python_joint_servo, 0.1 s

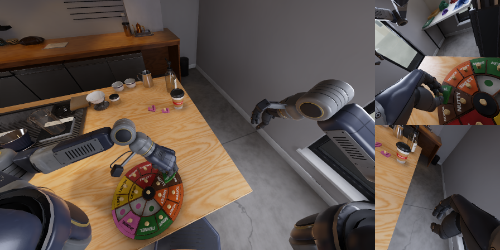R joints 70 79 -66 118 66 -88 40, 450 -266 1152, 0 0 -100, 100 2 0, 15, tips 15 32 124, 24 62 126, 6 61 125, -10 40 66, -21 39 59. L joints 61 75 -97 122 100 -65 -48, 293 92 1027, 1 0 -100, 24 97 0, 6, tips 15 -36 124, 24 -56 125, 6 -58 126, -10 -40 65, -22 -39 59. Torso joints 673. Base. Camera 111 2 1531, 65 2 -76, 3 -100 0
right.servo_j([1.223, 1.380, -1.156, 2.066, 1.153, -1.541, 0.690])
right.gripper.move(0.015)
right.move_thumb(0.015, 0.032, 0.124)
right.move_index(0.024, 0.062, 0.126)
right.move_middle(0.006, 0.061, 0.125)
right.move_ring(-0.010, 0.040, 0.066)
right.move_little(-0.021, 0.039, 0.059)
left.servo_j([1.057, 1.306, -1.691, 2.122, 1.741, -1.138, -0.839])
left.gripper.move(0.006)
left.move_thumb(0.015, -0.036, 0.124)
left.move_index(0.024, -0.056, 0.125)
left.move_middle(0.006, -0.058, 0.126)
left.move_ring(-0.010, -0.040, 0.065)
left.move_little(-0.022, -0.039, 0.059)
torso.move(0.673)
base.move(0.000, 0.000, 0.000)

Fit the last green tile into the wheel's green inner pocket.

right.servo_j([1.221, 1.383, -1.153, 2.065, 1.155, -1.543, 0.691])
right.move_ring(-0.010, 0.040, 0.065)
left.servo_j([1.163, 1.314, -1.745, 2.224, 1.816, -1.250, -1.068])
left.gripper.move(0.003)
left.move_thumb(0.015, -0.038, 0.125)
left.move_index(0.024, -0.055, 0.125)
left.move_middle(0.006, -0.056, 0.125)
left.move_little(-0.021, -0.039, 0.058)
torso.move(0.672)
